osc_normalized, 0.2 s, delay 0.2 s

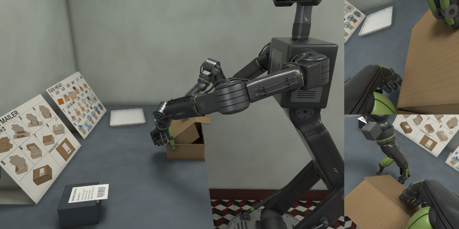R 423 12 173, -16 22 -96, 94 32 -9, 69, tips 15 5 124, 21 89 126, 4 89 125, -12 90 122, -28 92 108. L 540 115 64, -24 -9 -97, -57 82 7, 70, tips 15 -4 124, 21 -89 125, 4 -90 125, -12 -90 122, -27 -89 109. Base. Camera 398 1140 605, 11 -93 -36, -99 -11 -2

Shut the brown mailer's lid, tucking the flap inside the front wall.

[0.025, 0.001, -0.066, 0.016, -0.174, 0.001, -0.44, 0.000, 0.000, 0.000, 0.000, 0.000, 0.000, 0.000, 0.000, 0.000, 0.000, 0.000, 0.000, 0.000, 0.000, 0.000, -0.001, -0.002, 0.001, 0.000, 0.000, 0.000, -0.47, 0.000, 0.000, 0.000, 0.000, 0.000, 0.000, 0.000, 0.000, 0.000, 0.000, 0.000, 0.000, 0.000, 0.000, 0.000, 0.000, 0.000, 0.000]
